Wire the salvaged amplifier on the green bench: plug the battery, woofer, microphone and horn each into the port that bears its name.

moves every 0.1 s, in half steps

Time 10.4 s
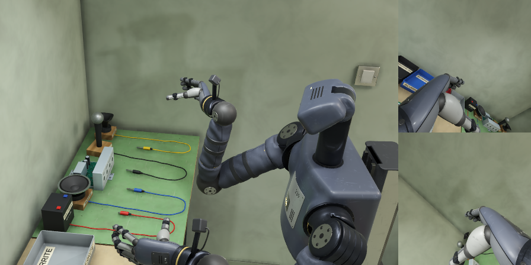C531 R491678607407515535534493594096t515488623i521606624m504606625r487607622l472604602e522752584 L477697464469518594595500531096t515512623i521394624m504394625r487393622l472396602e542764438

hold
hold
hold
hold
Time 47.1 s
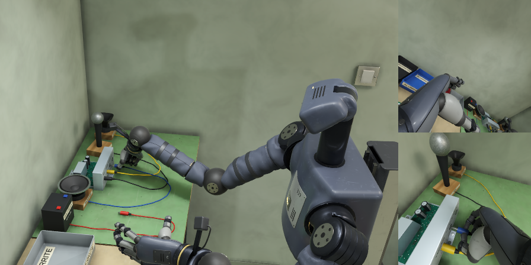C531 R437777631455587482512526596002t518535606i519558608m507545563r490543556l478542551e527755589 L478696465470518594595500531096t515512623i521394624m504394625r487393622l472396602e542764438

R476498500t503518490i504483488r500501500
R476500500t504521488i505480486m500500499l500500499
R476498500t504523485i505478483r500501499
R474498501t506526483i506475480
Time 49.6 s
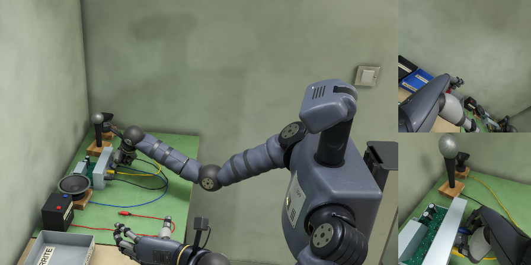C531 R432776631455587482512526596009t515531606i517565608m507544565r490542558l478541553e523751587 L478696465470518594595500531096t515512623i521394624m504394625r487393622l472396602e542764438

R511476504m500499509r500498506l501498506
R520456504r500499504l500499503
R528446494m500501504l500500503
R532460459504500500500r500500502l500500502
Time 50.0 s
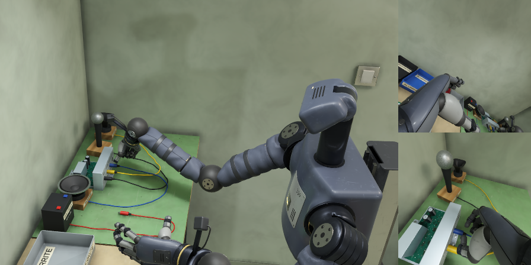C531 R435768631454587482512526596010t517529606i518565607m507543573r490541562l478540557e523751587 L478696465470518594595500531096t515512623i521394624m504394625r487393622l472396602e542764438

R534484422507500501500r500500502
R533500401507500501500
R532504397507502501500r500500502l501500501
R530506398506502499500l501500501e530534446
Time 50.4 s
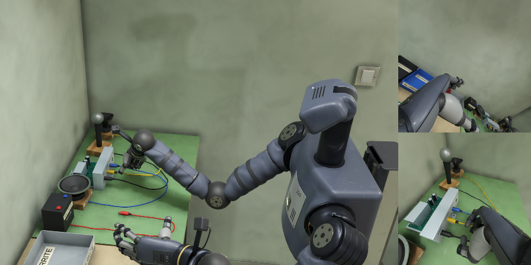C531 R443767610453588488513520597010t517529606i518565607m507544574r490541565l479539559e529760575 L478696465470518594595500531096t515512623i521394624m504394625r487393622l472396602e542764438

R531506400506502499500e532530461
R531506402507502501500r500499501e533528476
R531508400507500501500e530526484
R531508400509500500500e525522493
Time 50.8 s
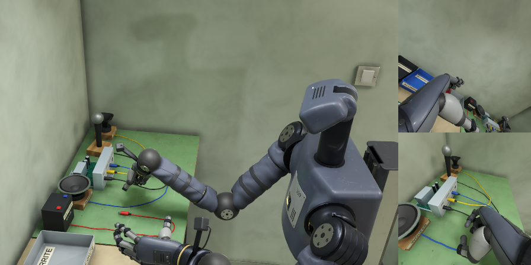C531 R450768589453588493514515598010t517529606i518565607m507544574r490540566l479539559e536766569 L478696465470518594595500531096t515512623i521394624m504394625r487393622l472396602e542764438

R531512404506500499500e522516494
R524530423504500500500e522514496
R518546443e522516496
R512548464e520514504
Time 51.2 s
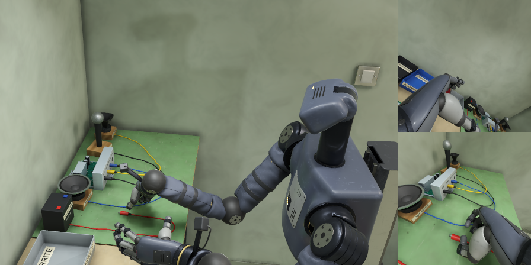C531 R454774575452588497514511598010t517529606i518565607m507544574r490540566l479539559e541770568 L478696465470518594595500531096t515512623i521394624m504394625r487393622l472396602e542764438

R506536480e512510503
R503520492
hold
R500500500 L500498500
hold
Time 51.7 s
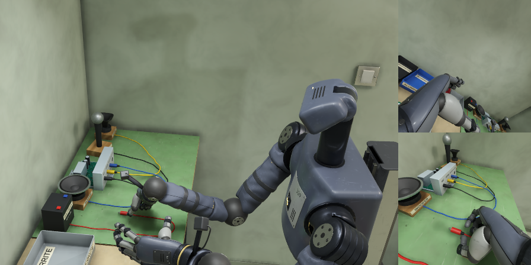C531 R455779572452588496514512598010t517529606i518565607m507544574r490540566l479539559e543771568 L478696465470518594595500531096t515512623i521394624m504394625r487393622l472396602e542764438

hold
R495504503508500498500
R490510502516500497500
R486514502522502496500
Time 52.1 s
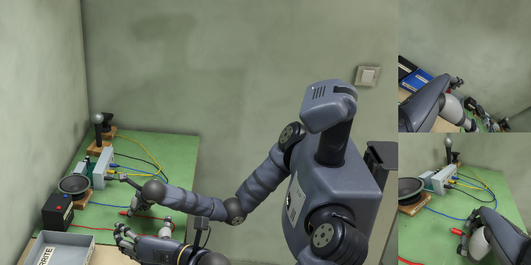C531 R454780573453588501514506599010t517529606i518565607m507544574r490540566l479539559e542771568 L478696465470518594595500531096t515512623i521394624m504394625r487393622l472396602e542764438

R485516500524502495500
R487518500516500497500
R489520501506500499500
R492518502
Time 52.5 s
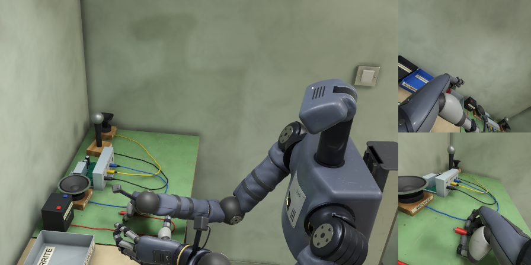C531 R451784573455589512515494599010t517529606i518565607m507544574r490540566l479539559e541770568 L478696465470518594595500531096t515512623i521394624m504394625r487393622l472396602e542764438

R495512503
R498506501
Rt501500501
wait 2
Rt500504501i500496501
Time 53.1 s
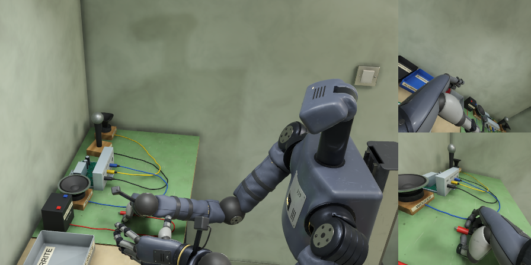C531 R451785573455589512515494599010t518530606i518565607m507544574r490540566l479539559e541770568 L478696465470518594595500531096t515512623i521394624m504394625r487393622l472396602e542764438

hold
Ri501495500
Ri501494500m499500501
Rt500502500i501494500
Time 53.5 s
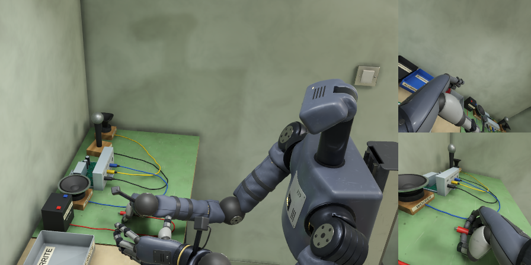C531 R451785573455589512515494599004t518533607i518561608m507544574r490540566l479539559e541770568 L478696465470518594595500531096t515512623i521394624m504394625r487393622l472396602e542764438

Rt500499499i500499499
Rt500503498i501496497m500500498r500501498l500500499
Rt500507496i501493495m500500497r500500497l500500497
R498496501t500506497i501495497
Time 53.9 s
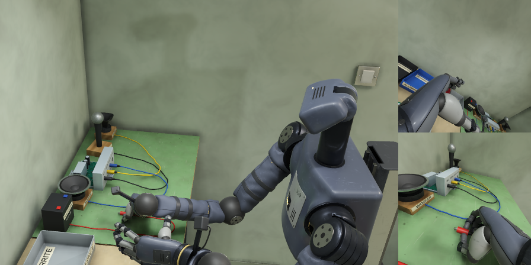C531 R451785573455589512515494599002t518534606i519558607m506544573r490540564l479539558e541770568 L478696465470518594595500531096t515512623i521394624m504394625r487393622l472396602e542764438

R500484504t500504498i500497498m500500497r500500497
R500464509t500501499i500498499m500500497r500500497l501501498
R498442514m500500497l501501498e482486513
R499436531498500501500m500500497r500500497l501501498e479486525
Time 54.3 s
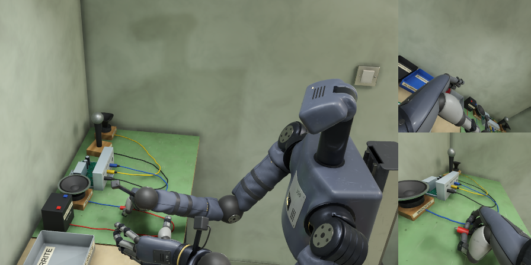C531 R450778575455589512515494599002t518534605i518558607m506544569r491540561l479540555e538768569 L478696465470518594595500531096t515512623i521394624m504394625r487393622l472396602e542764438

R498446558494500501500t500503499i501495498m500500497l500500498e486490535
R499466580488498499500m500500497r499500497l500500498e494494545
R498484591487498500500e501498550
R499496598485500500500m500500497r500501498l500501498e506500550
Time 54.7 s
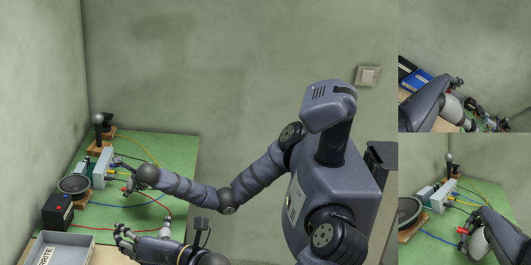C531 R450770590455589505514501599002t518534606i519558608m506544565r490540558l479540553e537767578 L478696465470518594595500531096t515512623i521394624m504394625r487393622l472396602e542764438

R499500598485500500500e508498549
R501500597487500500500e505496548
R501500597487498501500m500501499r499502499e503496534
R501500597487498501500e499494522
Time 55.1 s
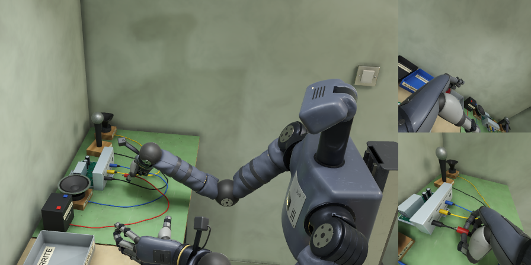C531 R450770610455589495513512598002t518534606i519558608m506544563r490541557l479541551e538766587 L478696465470518594595500531096t515512623i521394624m504394625r487393622l472396602e542764438

R500500595487500500500t500504498e492488515
R498500596485500500500e484484512
R499500598485500500500e476478505
R496510586489500501500t500505498i501494497e474478497
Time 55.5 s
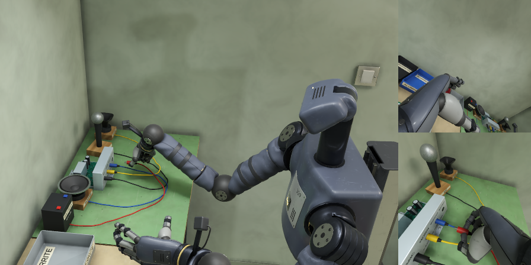C531 R449770631455588485512523597002t518534606i519558608m506545563r490542556l478541551e534763590 L478696465470518594595500531096t515512623i521394624m504394625r487393622l472396602e542764438

R488528565494500501500t500506498i501493497e480482500
R477536541t500507497i501492496
R472526524t501508496i502492496
R476512509t501509495i502491495e482484495
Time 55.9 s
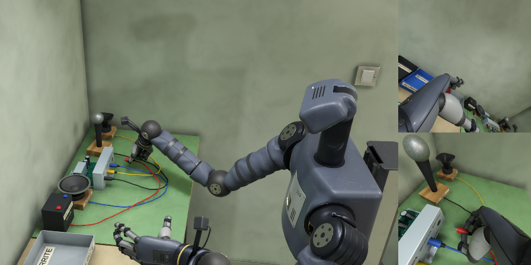C531 R446776640455587482512526596002t518534606i518557608m506545563r490542556l478541551e531759591 L478696465470518594595500531096t515512623i521394624m504394625r487393622l472396602e542764438

R487504501t501508496i502492496
Rt500504498i500495498r500501499l500501499
Rt500503499i500496498
hold
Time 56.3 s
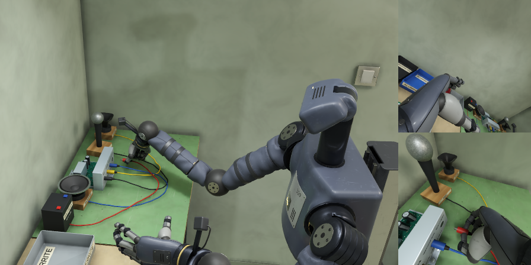C531 R444777641455587482512526596002t518534606i518558608m506545563r490543556l478542550e529758590 L478696465470518594595500531096t515512623i521394624m504394625r487393622l472396602e542764438

hold
R493500499499500498500t500504498l500499501
R485498500501498497500
R477498502501498497500
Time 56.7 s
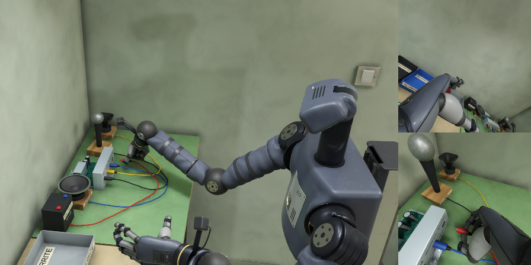C531 R442777641456588482512526596002t518534606i518558608m506545563r490543555l478542551e528756590 L478696465470518594595500531096t515512623i521394624m504394625r487393622l472396602e542764438

R473500504e477476498
R477500502e479478492
R480498500e483480492
R485498500e488484497
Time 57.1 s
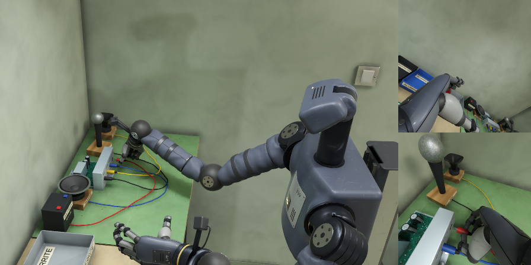C531 R437777642456588482512526596002t518534606i518558608m506545563r490543555l478541551e524751589 L478696465470518594595500531096t515512623i521394624m504394625r487393622l472396602e542764438

R489498501
R492500502
R494500501
R496500500
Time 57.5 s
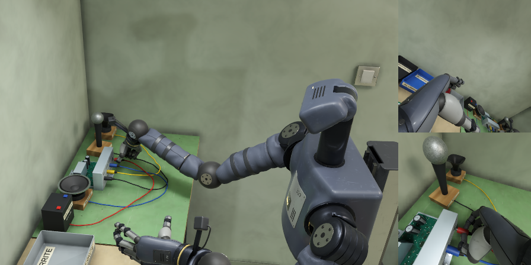C531 R435777642456588482512526596002t518534606i518558608m506545563r490543555l478541551e523750590 L478696465470518594595500531096t515512623i521394624m504394625r487393622l472396602e542764438

Rt501505498i501495497
Rt501506497i501494497
Rt501507497i501493497
Rt502509495i502491495r500500501
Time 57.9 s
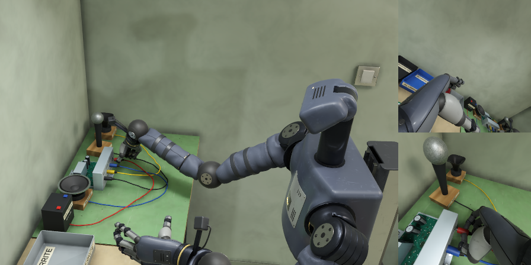C531 R435777642456588482512525596002t517534606i518557608m506545563r490543555l478541551e522749590 L478696465470518594595500531096t515512623i521394624m504394625r487393622l472396602e542764438

R494500501t503518490i504483489m500500502r500499502l501500501
R488500499t505528480i507475479
R484500499t505531476i507472475m500500501l501500500
R482500499t506532476m500500499r500501499
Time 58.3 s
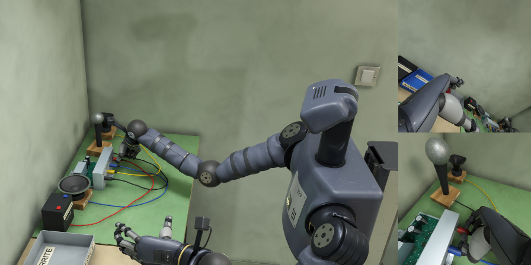C531 R434777641456588482512525596001t517535605i518558608m506545564r490542557l478541552e522748590 L478696465470518594595500531096t515512623i521394624m504394625r487393622l472396602e542764438

R481500502t506531476i508471475
R480500500i508470474
R481500502
R484500503
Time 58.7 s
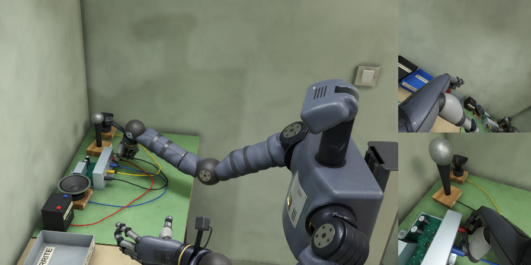C531 R433777641457588482512525596000t516537605i518559608m506545563r490543556l478541551e521746590 L479696465470518594595500531096t515512623i521394624m504394625r487393622l472396602e542764438

R482500504
hold
R488500503
R495500504
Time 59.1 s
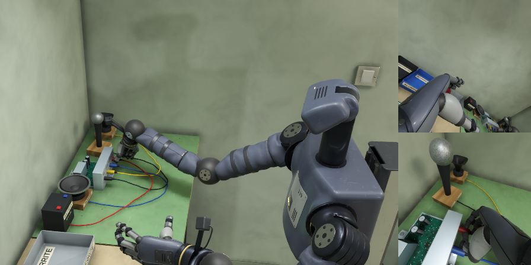C531 R432776641456588482512525596000t516537605i518559608m506545563r490543556l478541551e521746590 L479696465470518594595500531096t515512623i521394624m504394625r487393622l472396602e542764438

R502502504
R506502504
hold
hold
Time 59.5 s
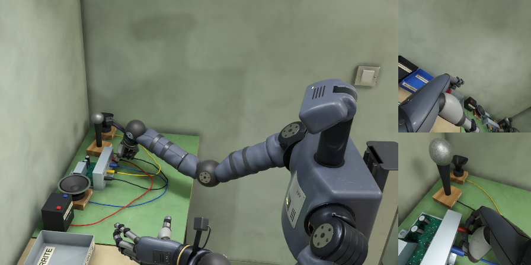C531 R433777641456588482511525596000t517537606i518559608m506545563r490543556l478541551e521748590 L478696465469518594595500531096t515512623i521394624m504394625r487393622l472396602e542764438

Rt505526481i507472479 L501500502
R500500500t502512493i503486493
Rt500499500i500500501
Rt500498500i500502500
Rt500497500i499504500
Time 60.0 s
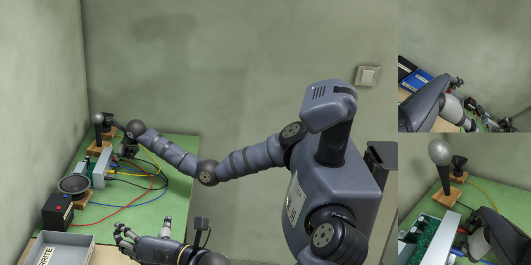C531 R433776642456588482512525596003t517535606i518560609m506545563r490543556l478541551e521748590 L478696465470518594595500531096t515512623i521394624m504394625r487393622l472396602e542764438

R499500498t500497500i499504499
R504490500t500495500i499505499m500499504r500498503l500499502
R511474504i500503499m500499507r500499503l501497503
R521454508i500501500m500498507r500498507l500498505
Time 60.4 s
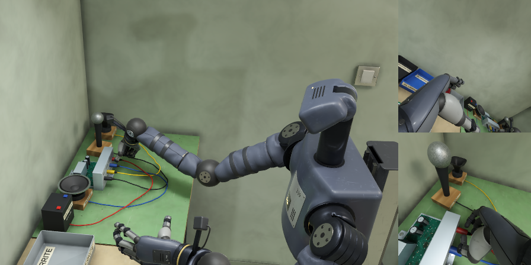C531 R434774642456588482512526596009t517530606i517565608m506544567r490542559l478540553e521748590 L478696465470518594595500531096t515512623i521394624m504394625r487393622l472396602e542764438

R531438510501500502500m500500506
R547436502509500509500m500500504r500500504l500500503
R563440493517500517500m500501503r500500502
R575444485524500522500r500500502l501500502
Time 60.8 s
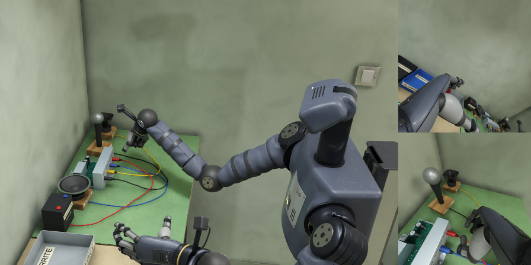C531 R441763643452587486511522597010t517529606i518565608m506543573r490541564l478539557e525754587 L478696465470518594595500531096t515512623i521394624m504394625r487393622l472396602e542764438

R579444481526498523500
R575450481524498522500m500500501l500500502e559560484
R564456486520500519500l500500501
R550468490516500515500 L500500500
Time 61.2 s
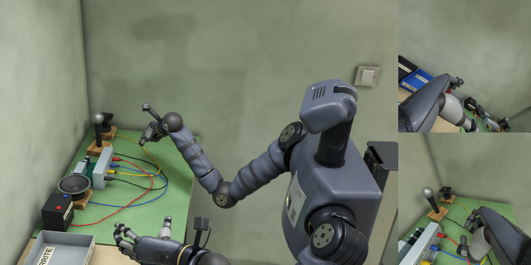C531 R458750640437578501508505600010t517529606i518565608m506543574r490541566l478539559e537767583 L478696465470518594595500531096t515512623i521394624m504394625r487393622l472396602e542764438

R536476492511500510500
R518486496
R505496497
R500500500
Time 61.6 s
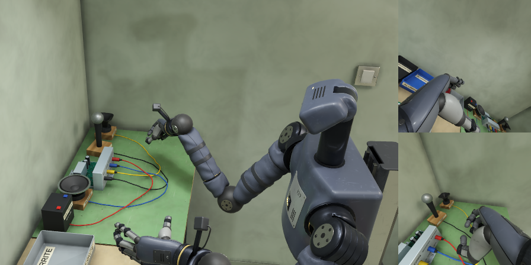C531 R463747639434575505508500600010t517529606i518565608m506543574r490541566l478539559e541769582 L478696465470518594595500531096t515512623i521394624m504394625r487393622l472396602e542764438

hold
hold
R500500500501500502500
hold
R500500500
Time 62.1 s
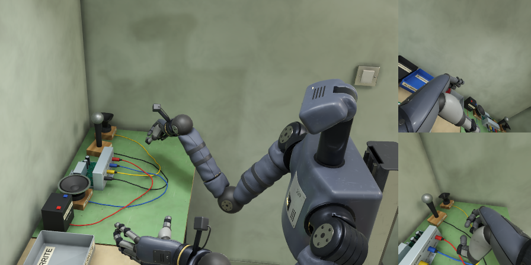C531 R463747639433574505508500600010t517529606i518565608m506543574r490541566l479539559e541770582 L478696465470518594595500531096t515512623i521394624m504394625r487393622l472396602e542764438

hold
hold
hold
hold
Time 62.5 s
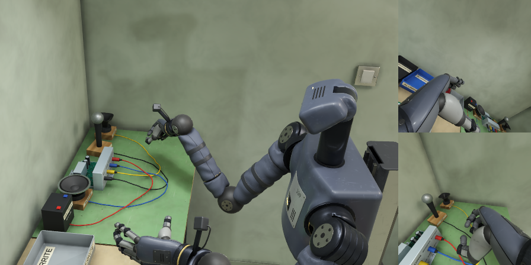C531 R463747639433574505508500600010t517529606i518565608m506543574r490541566l479539559e541770582 L478696465470518594595500531096t515512623i521394624m504394625r487393622l472396602e542764438

hold
hold
hold
hold
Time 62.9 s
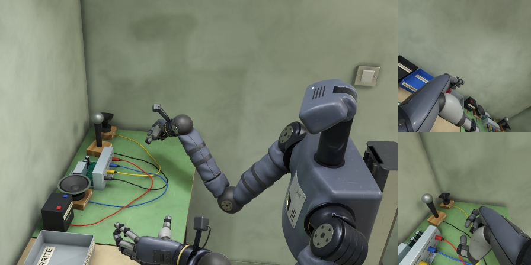C531 R463747639433574505508500600010t517529606i518565608m506543574r490541566l478539559e541770582 L478696465470518594595500531096t515512623i521394624m504394625r487393622l472396602e542764438

done
